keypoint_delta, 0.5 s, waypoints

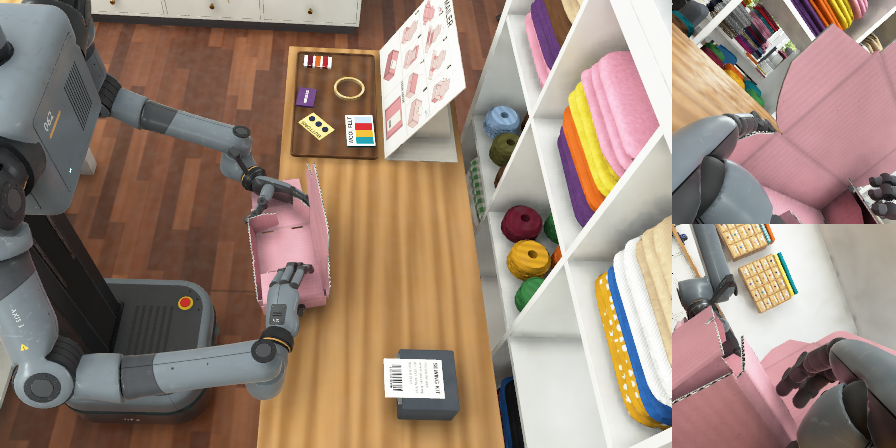R -24 1094 556, 43 63 64, -14 -66 74, 65, tips 17 6 124, 27 87 125, 6 88 124, -16 88 121. L -66 1123 747, 12 4 -99, -99 2 -12, 96, tips 15 33 109, 31 -122 112, 6 -121 116, -19 -119 114. Base. Camera 1991, 4 83 55, 100 -5 0

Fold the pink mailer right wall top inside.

R501500501499498503501503496t499500500i500500500m500500500r500500500 L500504504501495500501495501t501496503i500501501m500502500r500501500
